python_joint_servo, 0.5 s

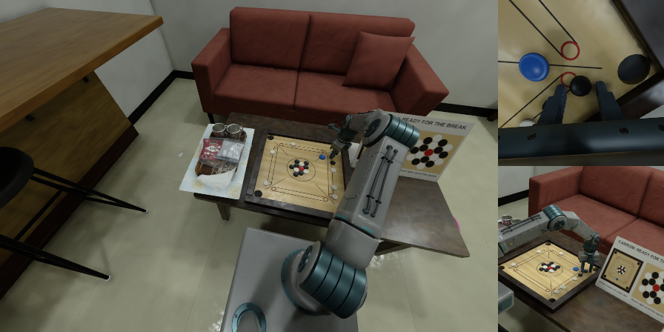R joints 21 67 15 64 -18 51 -58, 696 -152 511, -1 0 -100, 81 -59 0, 38. Torso joints 263. Base. Camera -6 166 1264, 56 13 -82, 23 -97 0
arm.servo_j([0.364, 1.172, 0.256, 1.117, -0.308, 0.893, -1.009])
arm.gripper.move(0.038)
torso.move(0.263)
base.move(0.000, 0.000, 0.000)

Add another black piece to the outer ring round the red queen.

arm.servo_j([0.364, 1.175, 0.256, 1.113, -0.308, 0.893, -1.010])
arm.gripper.move(0.022)
